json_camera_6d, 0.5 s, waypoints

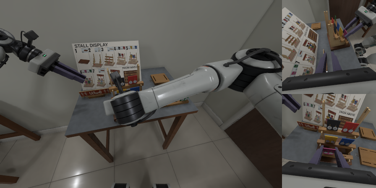R -84 37 458, -21 3 98, 95 -21 22, 47. L -297 -77 475, 69 40 59, 21 68 -71, 20. Base. Head 1 44. Camera 1246, 0 -72 -69
{"right": {"position": [-0.084, 0.037, 0.458], "rotation": [-0.210, -0.978, -0.012, 0.954, -0.208, 0.216], "gripper": 0.047}, "left": {"position": [-0.297, -0.077, 0.475], "rotation": [0.688, -0.616, -0.384, 0.211, 0.676, -0.706], "gripper": 0.020}, "base": [0.000, 0.000, 0.000], "head": [0.010, 0.767]}

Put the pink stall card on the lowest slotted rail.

{"right": {"position": [-0.084, 0.041, 0.462], "rotation": [-0.210, -0.978, -0.007, 0.955, -0.207, 0.211], "gripper": 0.036}, "left": {"position": [-0.297, -0.077, 0.475], "rotation": [0.688, -0.616, -0.384, 0.211, 0.676, -0.706], "gripper": 0.020}, "base": [0.000, 0.000, 0.000], "head": [0.009, 0.767]}
